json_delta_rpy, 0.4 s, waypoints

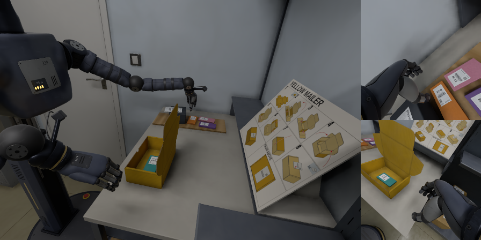R 461 -201 170, -9 33 -94, 97 26 0, 59, tips 15 10 124, 21 84 125, 4 84 125, -13 85 121, -28 87 109. L 622 583 88, 0 0 -100, -11 -99 0, 63, tips 15 -7 124, 21 -85 126, 4 -86 125, -12 -87 121, -28 -89 109. Base. Camera 746 -518 564, -16 87 -47, 98 21 4

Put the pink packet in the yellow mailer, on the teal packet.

{"right": {"position": {"x": 0.0, "y": 0.3, "z": 0.1}, "grip": 0.61, "thumb": {"thumb_x": 0.1, "thumb_y": -0.1, "thumb_z": 0.0}, "index": {"index_x": -0.1, "index_y": -0.5, "index_z": 0.0}, "middle": {"middle_x": 0.0, "middle_y": 0.2, "middle_z": 0.0}, "ring": {"ring_x": 0.0, "ring_y": 0.2, "ring_z": 0.0}}, "left": {"position": {"x": 0.0, "y": 0.0, "z": -0.6}, "thumb": {"thumb_x": -0.1, "thumb_y": 0.2, "thumb_z": 0.0}, "index": {"index_x": -0.2, "index_y": 0.3, "index_z": 0.0}, "middle": {"middle_x": 0.0, "middle_y": -0.1, "middle_z": 0.0}, "ring": {"ring_x": -0.1, "ring_y": 0.2, "ring_z": 0.0}, "little": {"little_x": -0.1, "little_y": 0.0, "little_z": 0.0}}, "base": {"forward": 12.4, "left": -0.1, "turn_left": -0.7}}
